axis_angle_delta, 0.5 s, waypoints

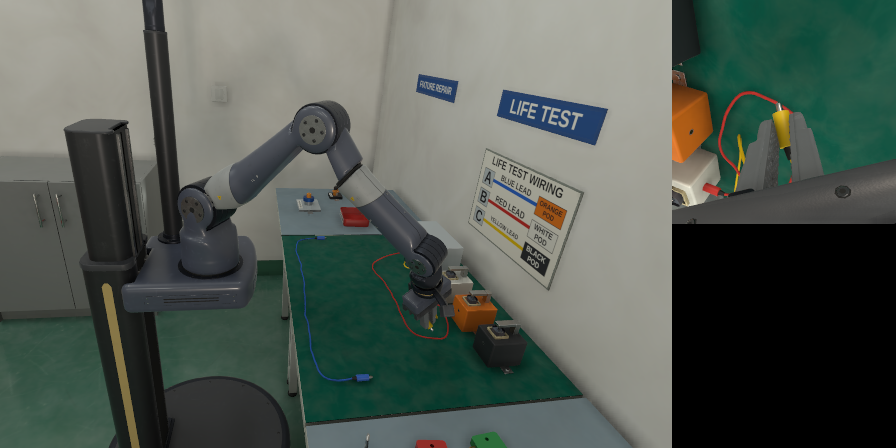R 586 -227 89, 29 23 -93, -85 -39 -36, 12. Base. Camera 184 -938 665, 19 89 -40, 98 -17 8

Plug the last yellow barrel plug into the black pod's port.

position: 3.2 -2.7 0.6; rotation: -0.48 -0.46 0.74 40.5; gripper: 0.0
base: 0.0 0.0 0.0
